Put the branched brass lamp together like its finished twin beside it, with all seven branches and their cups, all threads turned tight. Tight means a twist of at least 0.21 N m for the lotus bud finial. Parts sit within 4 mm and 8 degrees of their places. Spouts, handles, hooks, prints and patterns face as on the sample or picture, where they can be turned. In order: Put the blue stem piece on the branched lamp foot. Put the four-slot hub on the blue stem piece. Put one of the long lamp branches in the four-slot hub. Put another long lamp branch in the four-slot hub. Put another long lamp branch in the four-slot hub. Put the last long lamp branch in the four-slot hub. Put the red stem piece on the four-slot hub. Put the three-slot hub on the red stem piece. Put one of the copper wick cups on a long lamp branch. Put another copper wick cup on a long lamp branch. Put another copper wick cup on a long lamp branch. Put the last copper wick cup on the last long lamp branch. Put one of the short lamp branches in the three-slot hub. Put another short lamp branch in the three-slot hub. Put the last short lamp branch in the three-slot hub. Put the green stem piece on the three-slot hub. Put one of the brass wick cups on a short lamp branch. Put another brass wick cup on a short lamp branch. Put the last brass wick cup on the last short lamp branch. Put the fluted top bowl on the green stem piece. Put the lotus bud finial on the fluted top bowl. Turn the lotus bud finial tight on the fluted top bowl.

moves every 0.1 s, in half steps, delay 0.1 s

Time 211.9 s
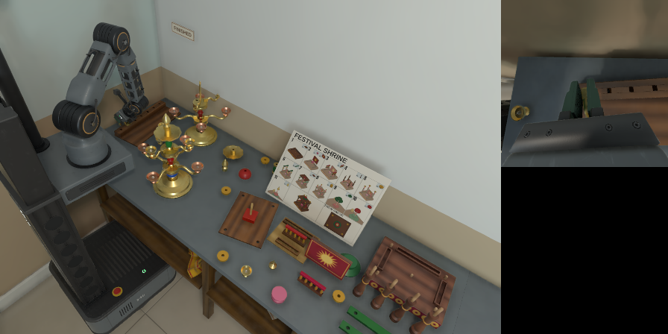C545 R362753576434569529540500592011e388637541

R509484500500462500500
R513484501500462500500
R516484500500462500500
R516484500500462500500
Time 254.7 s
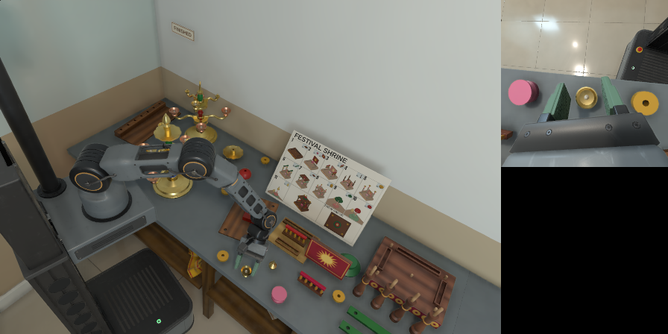C545 R520767390475574438408501539052e476667422

R498532499
R500522500
R500512500
hold
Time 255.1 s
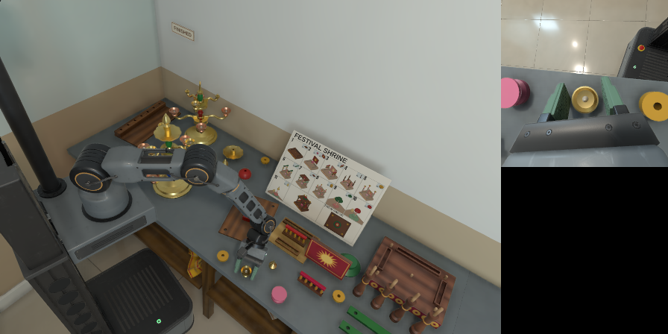C545 R520773390475574438408501539052e477672422

hold
R500500500498500499460
R500500500498500499460
R500500500500500500460
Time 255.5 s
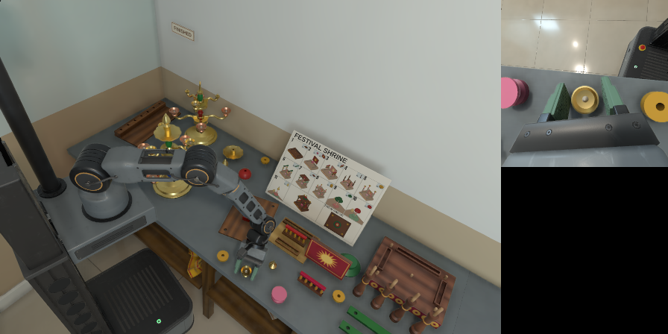C545 R520774390475574438408501539052e478673422

hold
R500500500500500500460
R500500500500500500490
R500500500500500500490
R500500500500500500490
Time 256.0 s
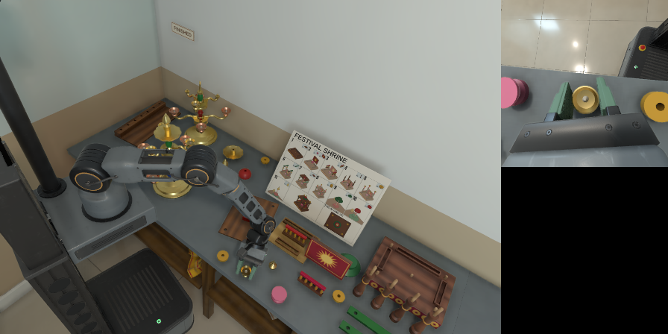C545 R520774390475574438408501539039e478673422

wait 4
R499482502500502500507
R496464507500506500500
R489452528500514500500
R476448551500522500500
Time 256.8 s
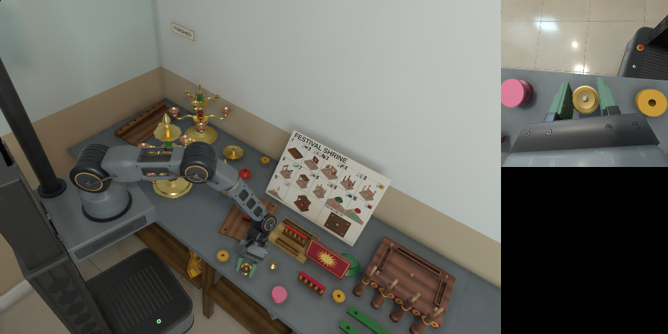C545 R520769391473574439409501541039e477670422

R469440572500530500500
R464436585502534501500
R461436590502536501500
R463438591500536500500
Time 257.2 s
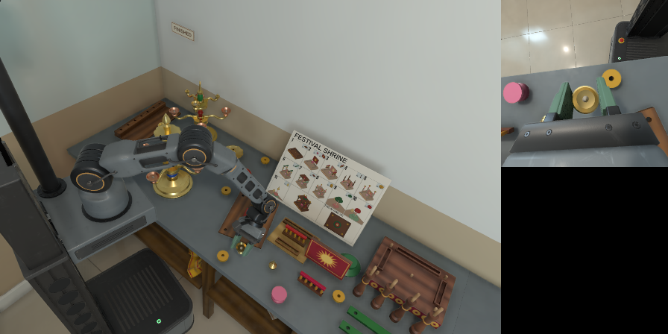C545 R513757407461575446420501560039e474660428

R462440593500536500500
R462442596502536501500
R464444597502536501500
R465446600502536501500
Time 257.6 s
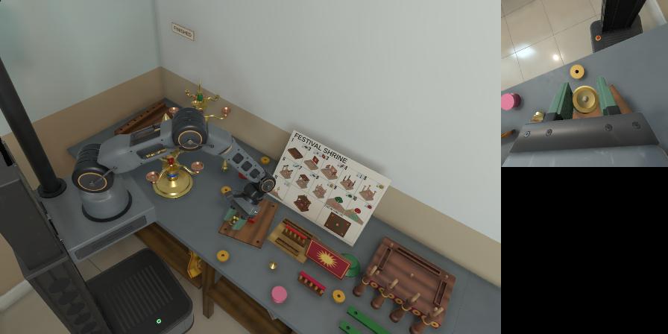C545 R505746424451575456435501576039e470650435

R464450601500536500500
R466452602500538500500
R469454604502538501500
R470458607502538501500
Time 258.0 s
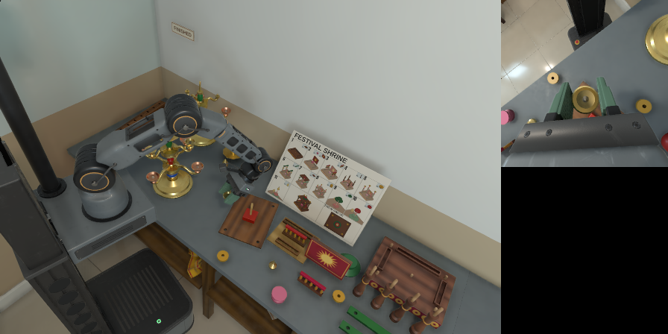C545 R498735445442576471457502590039e464643442

R469462609500538500500
R469464609501540498500
R469466609503540499500
R470468611502540501500
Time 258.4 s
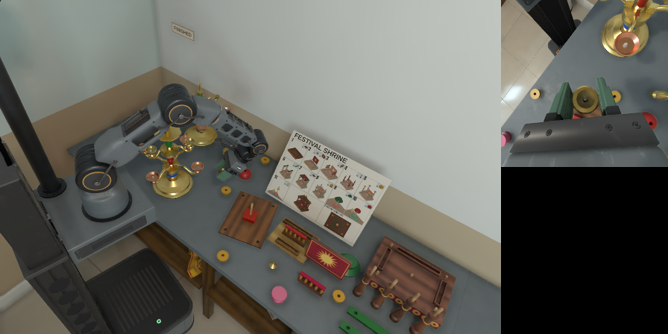C545 R490726470436576491487501599039e459639448

R468470610500540500500
R468470610500540500500
R465472608500542500500
R463472608502542501500
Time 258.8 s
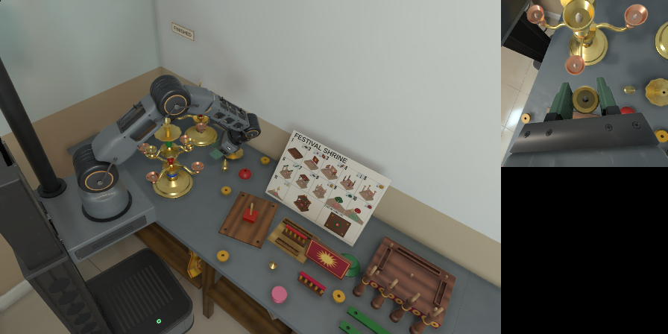C545 R483719493436576509515501599039e454636453

R461470607502540501500
R458468605501540498500
R454468603500540500500
R451464601502540501500
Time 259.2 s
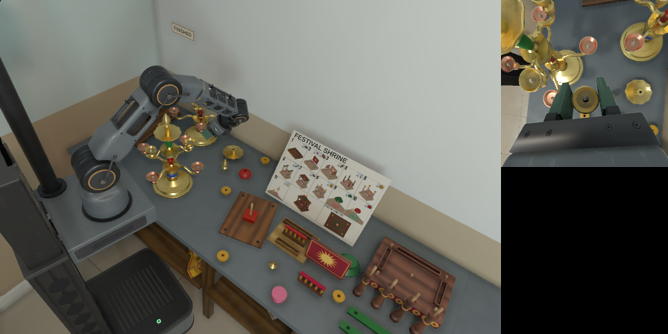C545 R474713515441576527543501590039e447631458

R449466600502540501500
R447466599500540500500
R447468599501540498500
R449472600503540499500
